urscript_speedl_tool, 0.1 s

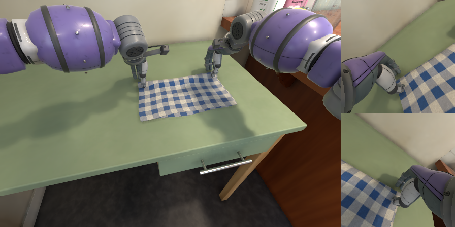R 162 321 549, -2 100 4, -23 -5 97, 31, tips 15 26 123, 21 71 125, 4 73 125, -12 72 121. L -103 321 486, -2 100 5, 20 5 -98, 34, tips 15 -23 124, 21 -71 126, 4 -73 125, -13 -72 121. Base. Head 6 46. Camera 1147, 0 72 70, 100 0 0

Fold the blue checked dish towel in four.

speedl(in_tool([0.000, 0.000, 0.000, 0.00, 0.00, 0.00]), a=5) # right
rq_move(178) # right
set_thumb([0.001, 0.019, 0.002]) # right
set_index([0.000, -0.023, -0.005]) # right
set_middle([0.000, -0.017, -0.005]) # right
set_ring([0.000, -0.015, -0.001]) # right
speedl(in_tool([0.007, 0.008, 0.001, -0.10, 0.07, 0.00]), a=5) # left
rq_move(188) # left
set_thumb([-0.010, 0.087, 0.020]) # left
set_index([0.010, -0.035, 0.020]) # left
set_middle([0.000, 0.025, 0.009]) # left
set_ring([0.000, 0.000, 0.000]) # left
set_base([0.000, 0.000, 0.00])
set_head([0.00, 0.00])
